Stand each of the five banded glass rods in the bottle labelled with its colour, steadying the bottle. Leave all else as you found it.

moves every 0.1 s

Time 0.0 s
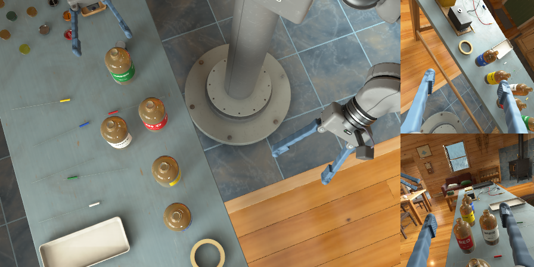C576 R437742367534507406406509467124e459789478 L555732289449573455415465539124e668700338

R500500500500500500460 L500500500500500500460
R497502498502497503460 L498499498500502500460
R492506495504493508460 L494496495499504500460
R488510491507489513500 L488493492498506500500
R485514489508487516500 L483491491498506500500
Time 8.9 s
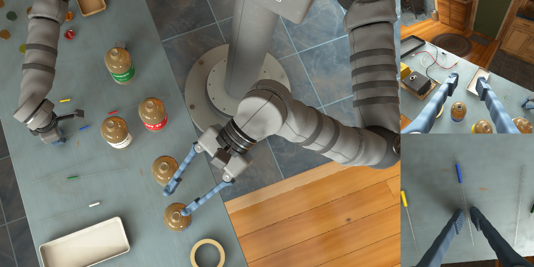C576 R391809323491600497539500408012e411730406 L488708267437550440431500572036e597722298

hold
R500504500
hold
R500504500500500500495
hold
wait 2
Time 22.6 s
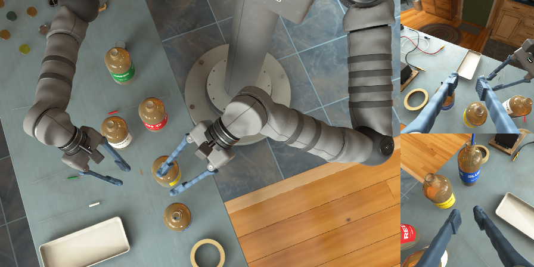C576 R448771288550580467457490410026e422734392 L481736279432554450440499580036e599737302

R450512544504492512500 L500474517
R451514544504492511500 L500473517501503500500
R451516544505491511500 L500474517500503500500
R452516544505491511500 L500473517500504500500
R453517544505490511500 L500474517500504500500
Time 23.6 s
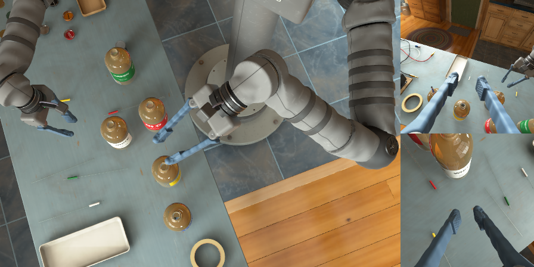C576 R406785325528595486487490401026e405727416 L480714294427553457449500586036e594723298

R454521543505487509500 L499483511498503503500
R455522543505487509500 L498486509498503503500
R455523543505487509500
R457523541505487509500 L499496502
R461521537504488508500
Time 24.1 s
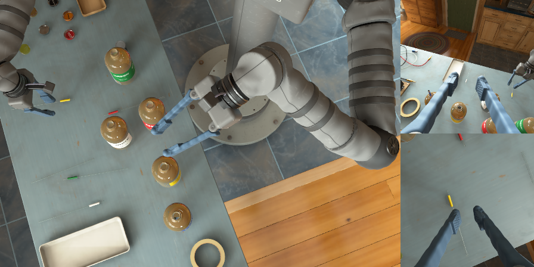C576 R385796344516599498509496400026e402725424 L480709297424550458452500588036e594721298

R469517530504489507500 Le498503500
R480511519
R491505509502496502500
hold
hold
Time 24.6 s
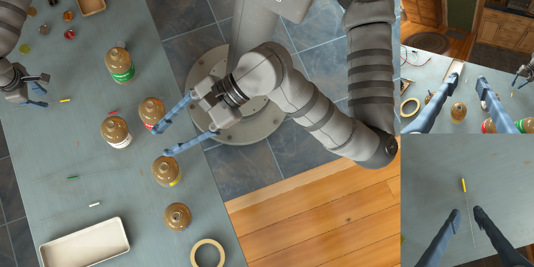C576 R379799351511599502518500402026e401724427 L480708297424550458452500588036e593722298

hold
R499514499500500501486
R498527499
R498531499500500500500e506519495
R499523499
R500514499
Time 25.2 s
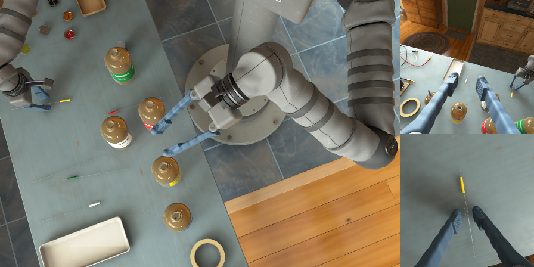C576 R378808350511599502518500402014e402729425 L480709297424550458452500588036e593722298

R500508500
hold
R500504500
hold
R500504500500500500494
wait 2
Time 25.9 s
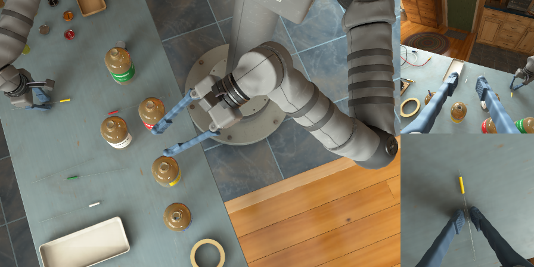C576 R378809350511599502517500402012e403730425 L480708297424550458452500588036e593722298

hold
hold
hold
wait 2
R501498500
R502493499500500499500
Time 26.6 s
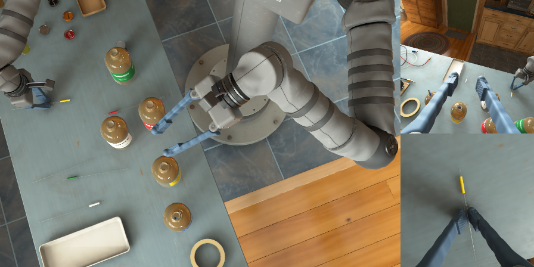C576 R378809350511599502517500402003e403730425 L480708297424550458452500588036e593722298

R509485495498501495500
R517477491495502490500
R526472486493503484500
R532468482492503481500
R537466479492503480500
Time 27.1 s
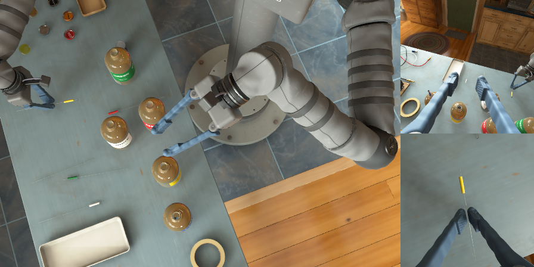C576 R384802347523597496515493401003e402728426 L480708297424550458452500588036e593722298

R539464477492503480500
R541464476493504480500
R541463475494504480500
R542463474495503480500
R543463473495503480500
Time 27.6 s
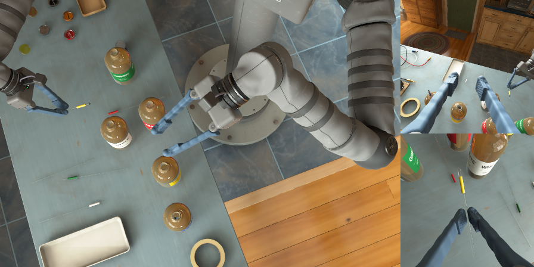C576 R403785336551584484504479402003e402727423 L480708297424550458452500588036e593722298

R544464473496503480500
R544464473496503480500
R544464472497503480500
R544463472497503480500e510511483
R545464472498503480500
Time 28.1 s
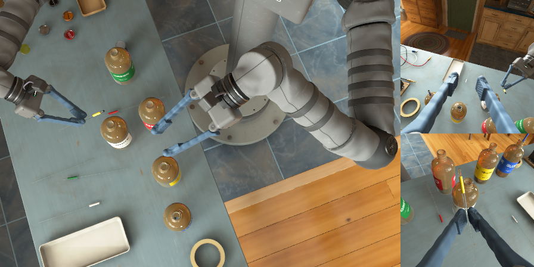C576 R422769325572566478493475403003e405729417 L480708297424550458452500588036e593722298

R545464472498503480500
R545464472499503480500
R545464472499503480500
R545465472500502480500
R544465472500502480500
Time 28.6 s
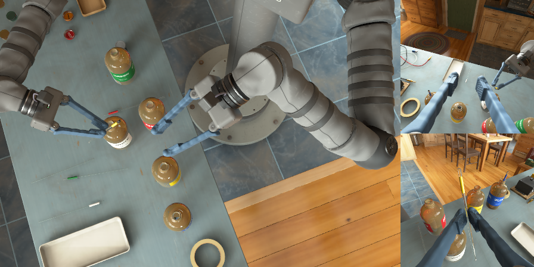C576 R441754313587543475483478404003e411735409 L480708297424550458452500588036e593722298

R544466472501502480500
R544467473501502479500
R543468474501502479500
R542468474502502479500
R541469476503502478500
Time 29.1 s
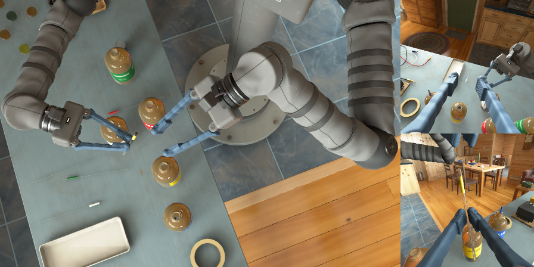C576 R460740302595516473475487404003e420741400 L480708297424550458452500588036e593722298

R540470477503501478500e528522481
R536475480503501479500e528523483
R531479483503501482500
R520486489502501487500
hold
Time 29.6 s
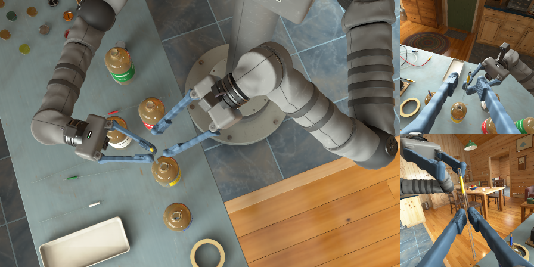C576 R474729294596491473472499404003e430749393 L480708297424550458452500588036e593722298

hold
hold
hold
L491505496
L483509492
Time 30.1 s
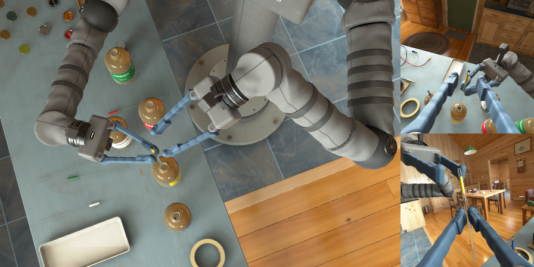C576 R475729294595489472472500404003e431749393 L478709297424550458452500588036e593722298

L480511491499500500500
L485508492
L492504496
hold
hold
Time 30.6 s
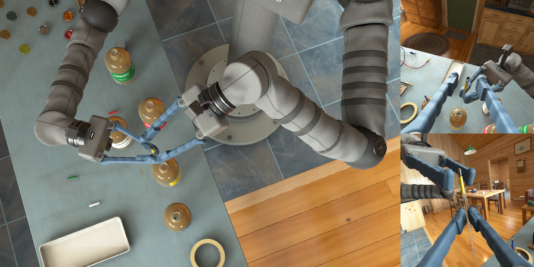C576 R475729294595489472472500404003e431749393 L473712294424550458452501588036e589725298

L500500500500500500464
hold
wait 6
R500500500500500500519
hold
hold
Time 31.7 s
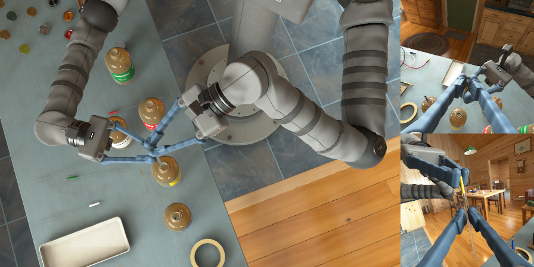C576 R475729294595489472472500404003e431749393 L473712294424550458452501588004e589725298

hold
hold
hold
hold
hold
R501505500501499503540 L500501500
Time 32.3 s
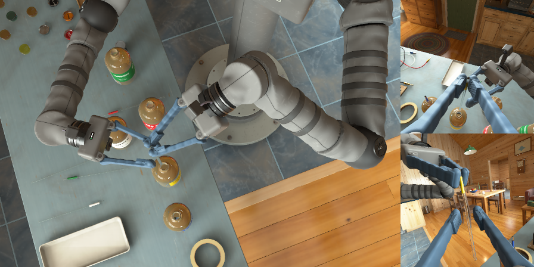C576 R475729294595489472472500404025e431749393 L473712294424550458452501588004e589725298

R502513500502498506540 L500502500
R503523500503497511540 L500504500
R504532500503496515536 L501506500
R505537500504495518500 L501507500
R505539500504494519500 L501507500
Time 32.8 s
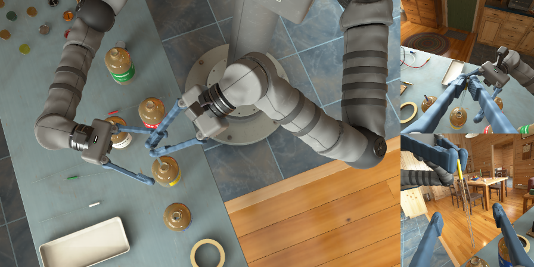C576 R476738294597505476476499403100e430745391 L474714294424550458452501588004e590726299

R504539500504494519500 L501506500501500500500
R504539500504494519500 L501506500
R504539500504495519500 L501507500
R504539499504495520500 L501507500
R504536500504495518500 L501507500
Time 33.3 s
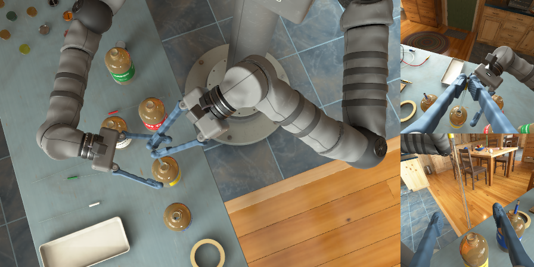C576 R478753294594529484484499401100e430738386 L474716294424550458452500588004e591728299

R503530499504495516500 L501505500
R502522500503497511500 L500504500
R501512500501498507500 L500502500
hold
hold
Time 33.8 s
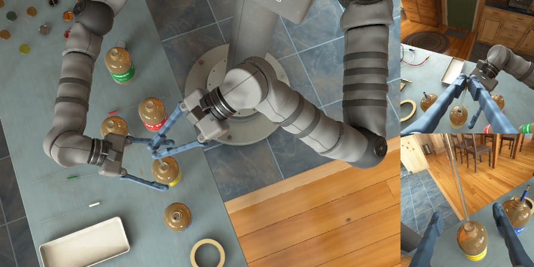C576 R479764294588546490489500401100e432734383 L474718294424550458452500588004e591729299

hold
R500515499 L500502500
R500530499 L500504500
R500548500 L500507500
R499554500500500500471 L499508500
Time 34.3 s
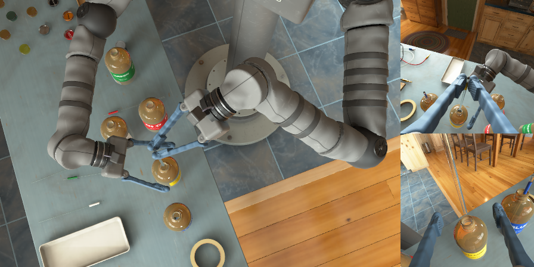C576 R479772294588547491490500401100e434737383 L474719294424550458452500588004e592730299

R499549500 L499507500
R500537500
R500521500 L500502500501500501500
R500509500
hold
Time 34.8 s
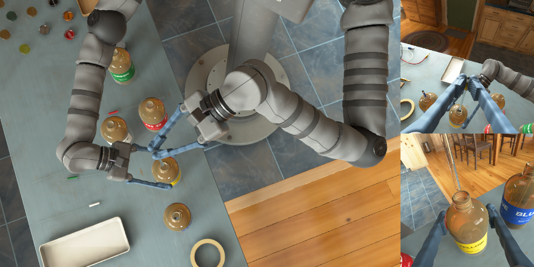C576 R479785294588546491490499401074e439740380 L474721294424550458452499588004e592731300

L500500499500500500500
hold
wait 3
L500506500
L500511500e501510503
L500519500e503515505
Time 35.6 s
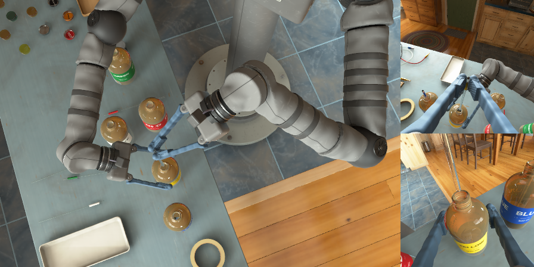C576 R479785294588546491490500401074e439740380 L474722294424550458452499588004e593732300

L500525500e505519506
L500536500e509524509
L500546499e512530512
L500554499e515534515
L500558500e516535517
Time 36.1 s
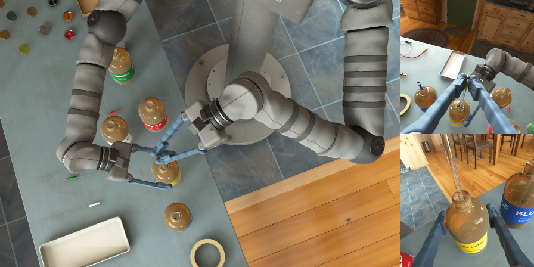C576 R479785294588546491490500401074e439740380 L474738294424550458452499588004e596743304

L501560500e516534518
L501558500e515531519
L500548500
L500535500
L500523500
